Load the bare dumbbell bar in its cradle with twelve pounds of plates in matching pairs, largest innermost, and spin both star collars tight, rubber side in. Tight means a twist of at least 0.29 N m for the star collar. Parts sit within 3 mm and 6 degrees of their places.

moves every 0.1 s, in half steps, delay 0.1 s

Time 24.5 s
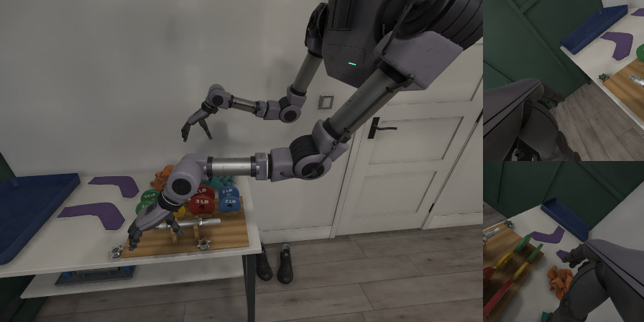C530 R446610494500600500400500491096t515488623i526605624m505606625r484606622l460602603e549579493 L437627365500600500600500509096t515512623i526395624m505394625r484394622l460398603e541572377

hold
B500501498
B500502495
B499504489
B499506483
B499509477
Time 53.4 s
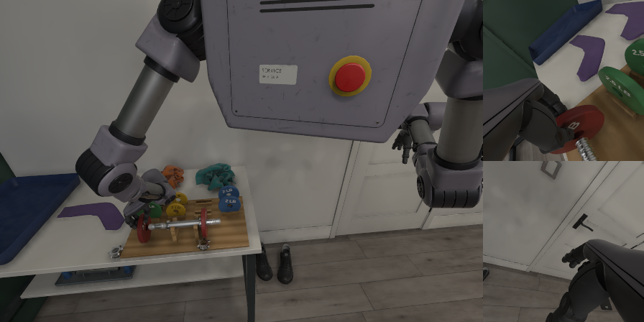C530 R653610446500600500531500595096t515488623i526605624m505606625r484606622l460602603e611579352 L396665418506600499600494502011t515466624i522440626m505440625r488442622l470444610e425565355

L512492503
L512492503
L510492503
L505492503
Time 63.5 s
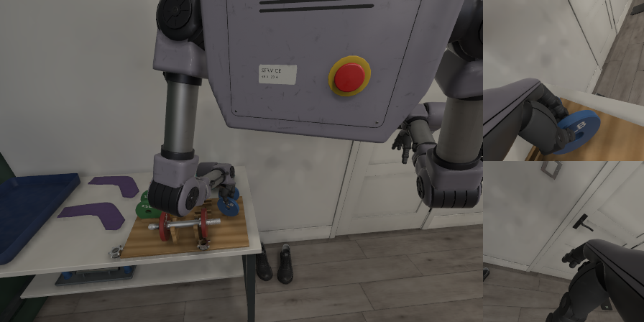C530 R653610446500600500531500595096t515488623i526605624m505606625r484606622l460602603e611579352 L482663444498600498448497415009t516469624i521444626m505445625r489447621l471449610e458580353

L499494478498536499500
L498492480498536499500
L499492478500536500500
L499494478500536500500t502466484
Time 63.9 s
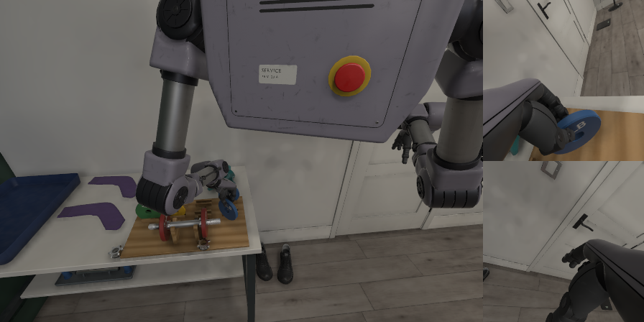C530 R653610446500600500531500595096t515488623i526605624m505606625r484606622l460602603e611579352 L481663439497600498427497432009t516468624i521444626m505445626r489446622l471449610e452578354

L499494478498534499500
L496494479498536499500
L497494477498536499500
L497494477500536500500
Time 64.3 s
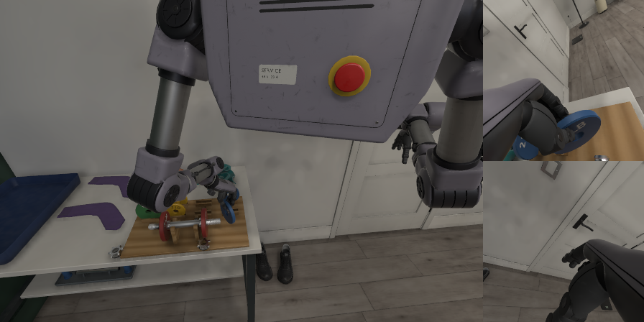C530 R653610446500600500531500595096t515488623i526605624m505606625r484606622l460602603e611579352 L481662434497600499411497454009t516468624i521444626m505445626r489446622l471449610e448577355

L499494478500534500500
L499494478500536500500
L498494480499534502500
L497498482497528501500
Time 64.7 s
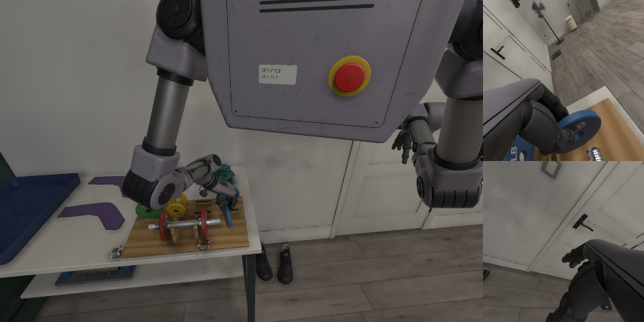C530 R653610446500600500531500595096t515488623i526605624m505606625r484606622l460602603e611579352 L481662430497600500403497476009t516468624i521444626m505445626r489446622l471449610e445577357

L495502485498522499500
L488508493500514500500
L485512498
L491508499
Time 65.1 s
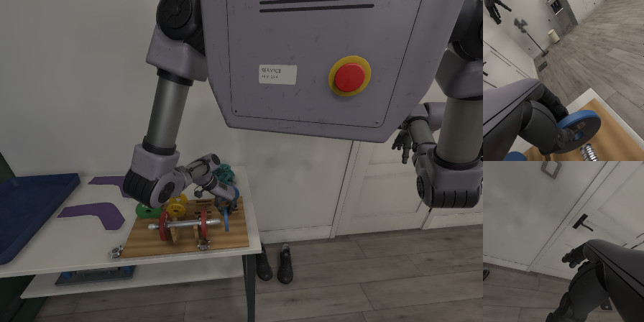C530 R653610446500600500531500595096t515488623i526605624m505606625r484606622l460602603e611579352 L480664426497600501400497497009t516468624i521444626m505445626r489446622l471449610e444577358

hold
hold
hold
L493494500499502502500
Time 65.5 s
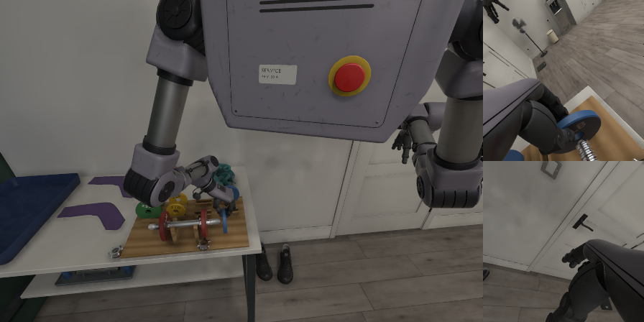C530 R653610446500600500531500595096t515488623i526605624m505606625r484606622l460602603e611579352 L479665426497600500400497497009t516468624i521444626m505445626r489446622l471449610e444577359

L487496499501504503500
L482496499501502503500
L483496497
L485494498
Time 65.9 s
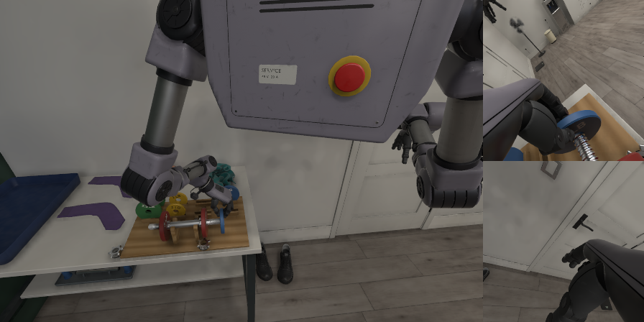C530 R653610446500600500531500595096t515488623i526605624m505606625r484606622l460602603e611579352 L476666425495600500400495499009t516468624i521444626m505445626r489446622l471449610e443576359

L488494500
L492494502
Li498524488m500509496r500506497
hold
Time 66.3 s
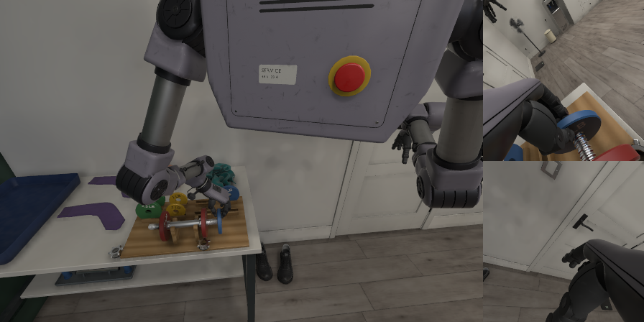C530 R653610446500600500531500595096t515488623i526605624m505606625r484606622l460602603e611579352 L474666425495600500400495499009t516468624i521444626m505445626r489446622l471449610e441575360

hold
L487494499
L473494498
L470496499
L479500500t501474491i498519492m500507497r500505498
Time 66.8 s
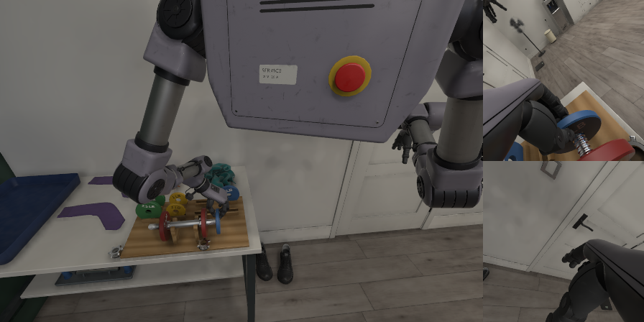C530 R653610446500600500531500595096t515488623i526605624m505606625r484606622l460602603e611579352 L472665425496600500400496499009t515468624i521444626m505445626r489446622l471449610e438574360

L491500499t500491498i499507498m500503499r500502499
Lt500501500i500499500m500499500r500499500
L496498500l500499500
Lt500500499i500500499m500499499r500499500l500498500
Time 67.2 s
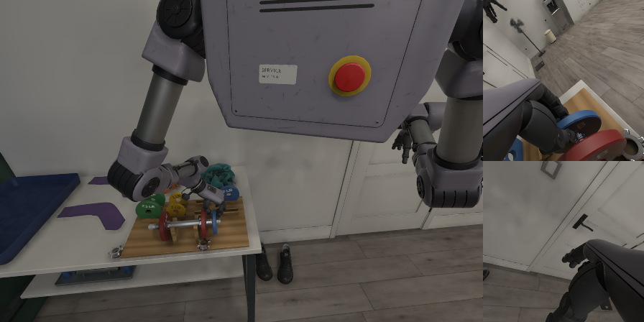C530 R653610446500600500531500595096t515488623i526605624m505606625r484606622l460602603e611579352 L469666425496600500400496499011t515469624i521443626m505444626r489446622l471449610e436573360

L498496499t500501499i500500499
L500494500t500503499i500499499m500498499r500497499l499496500
L500484500499498506500t500506500i501493499m500492499r499493499l499495500
L502474501499498513500t500504501i501492499m500492499r499491500l498492500
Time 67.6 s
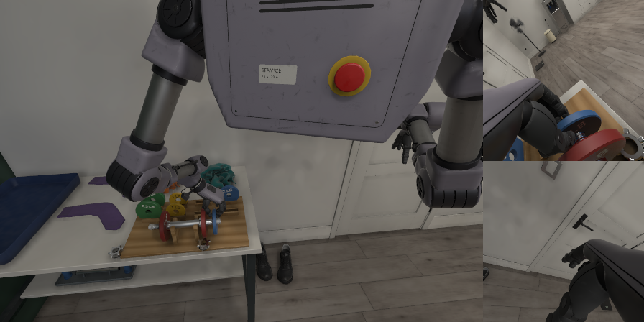C530 R653610446500600500531500595096t515488623i526605624m505606625r484606622l460602603e611579352 L468665425495600500400495499015t516471623i522441626m505442626r488443622l471447609e436573360

L505476499499496522500t500501501i501494500m500495500l498489500
L505484499499494530500t500497500i500499500r500497500
L507488500500492532500t500496500m500501500
L506490501498492531500i500502500m500501500
